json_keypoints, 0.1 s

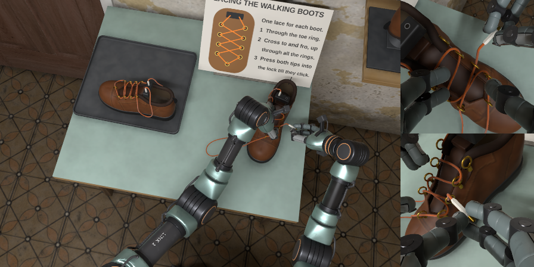R 720 -67 884, 34 65 -68, 70 -66 -27, 0, tips 0 -7 146, 12 7 148, -12 2 146. L 709 11 908, 39 -29 -87, -81 -57 -17, 35, tips 0 27 146, 12 -25 147, -12 -26 146. Base. Camera 133 41 2144, 34 13 -93, 38 -93 1
{"right": {"points": [679.2, -144.7, 965.8, 713.1, -60.7, 886.4, 727.1, -73.9, 881.0], "thumb": [0.0, -7.0, 145.8], "index": [11.5, 6.6, 147.6], "middle": [-11.5, 1.6, 145.7]}, "left": {"points": [662.5, 46.6, 1012.6, 687.1, -4.2, 903.1, 731.5, 27.0, 912.5], "thumb": [0.0, 26.6, 145.6], "index": [11.5, -25.3, 146.6], "middle": [-11.5, -25.7, 146.4]}, "base": [0.0, 0.0, 0.000]}

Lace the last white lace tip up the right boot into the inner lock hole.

{"right": {"points": [674.8, -133.2, 981.9, 707.9, -55.4, 896.1, 719.6, -70.3, 889.5], "thumb": [0.0, 2.0, 142.2], "index": [11.5, -1.6, 144.4], "middle": [-11.5, -1.4, 144.4]}, "left": {"points": [659.7, 56.7, 1012.1, 688.5, -2.0, 907.8, 737.1, 19.8, 923.7], "thumb": [0.0, 27.0, 145.6], "index": [11.5, -26.2, 146.6], "middle": [-11.5, -26.4, 146.3]}}
